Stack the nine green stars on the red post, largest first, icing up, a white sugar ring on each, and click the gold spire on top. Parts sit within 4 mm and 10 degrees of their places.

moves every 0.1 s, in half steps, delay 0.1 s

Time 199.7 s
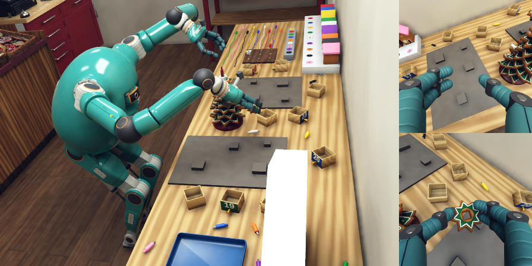C534 R520676545567569528553482417032t500475645i512520645m488527647e414668512 L496658634572564472449522417040t500529646i512472647m488472647e465641719

R462418553498462500500 L533534587502470500500e480516551
R462418553498462500500 L533534587502470500500e477514547
R462420553500464500500 L531534587500470500500
R460428555500468502500 L531532589500470500500
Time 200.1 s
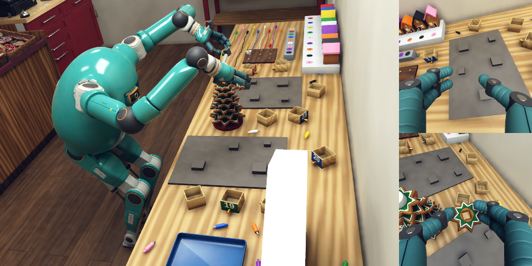C534 R511658557556569545574481436032t500475645i512520645m488527647e417660515 L503666654576564490469522408040t500529646i512472647m488472647e459643731

R460436555498472502500 L533532589500470500500
R460452557498480500500 L533534587500470500500
R460470557500488500500 L533534587500470500500
R462488553 L533534587500470500500
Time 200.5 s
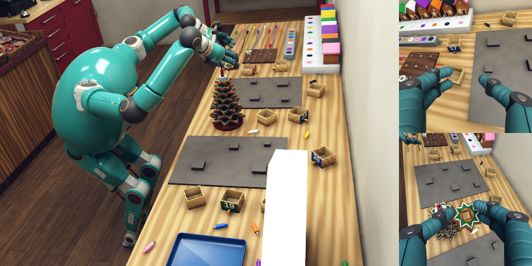C534 R502645569547570554585481451032t500475645i512520645m488527647e421653519 L510673674576564507491522403040t500529646i512472647m488472647e453647741

R467500545 L533534587500470500500
R477510531 L533534589500470500500
R487512518 L533532589502470500500e479500521
R494512508 L533532587502470500500
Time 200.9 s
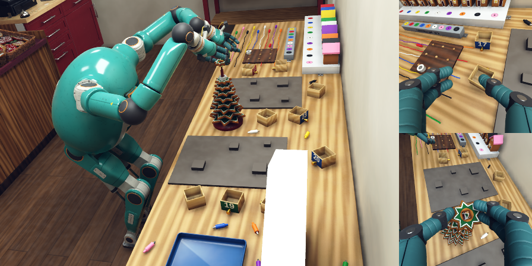C534 R495646578546570555585481452032t500475645i512520645m488527647e420654518 L518681694573564524513522403040t500529646i512472647m488472647e448649748

R498510502 L535532587500470500500
L535536589500470500500
L533534589500470500500
L531534585500472500500
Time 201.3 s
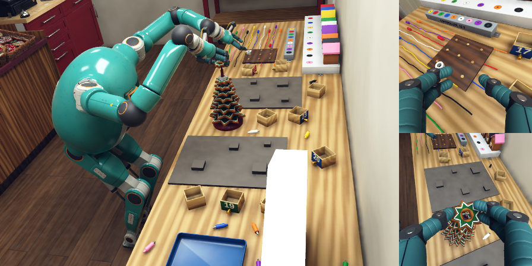C534 R495647579546570555586482452032t500475645i512520645m488527647e419655518 L525688714565564540535522409040t500529646i512472647m488472647e445650751

L533532583500476498500
L530530579500482500500
L526528571500488500500
L522524561
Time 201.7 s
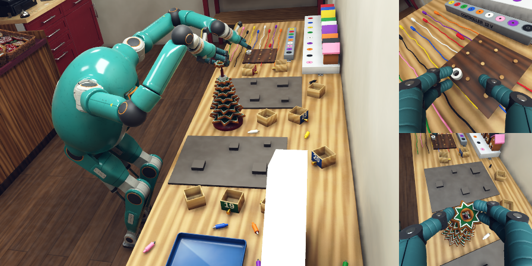C534 R495647579546570555586482452032t500475645i512520645m488527647e419655518 L532695732557565550549522416040t500529646i512472647m488472647e444652752

L516520550
L511514534
L507510520
hold
